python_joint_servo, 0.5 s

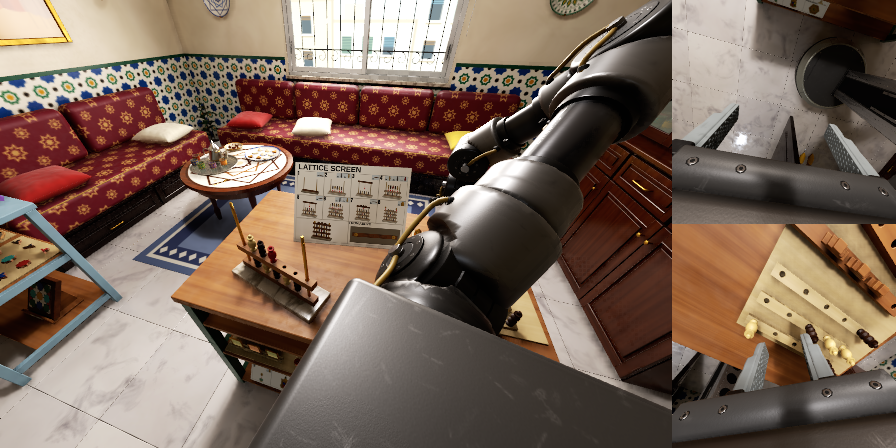R joints 37 132 -89 124 -45 10 -66, 34 -618 945, -12 7 -99, -50 -87 0, 42. L joints 140 8 -122 129 -42 25 130, 376 87 1078, 0 0 -100, -97 -22 0, 110. Torso joints 736. Base. Head -62 40. Camera 91 -75 1442, 36 -68 -64, -88 -47 0
right.servo_j([0.644, 2.309, -1.558, 2.166, -0.783, 0.180, -1.150])
right.gripper.move(0.042)
left.servo_j([2.441, 0.142, -2.135, 2.250, -0.730, 0.442, 2.274])
left.gripper.move(0.110)
torso.move(0.736)
base.move(0.000, 0.000, 0.000)
head.move(-1.077, 0.696)

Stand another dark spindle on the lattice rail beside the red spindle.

right.servo_j([0.792, 2.434, -2.003, 2.093, -0.616, 0.122, -1.486])
left.servo_j([2.441, 0.141, -2.135, 2.250, -0.730, 0.442, 2.274])
head.move(-1.076, 0.697)
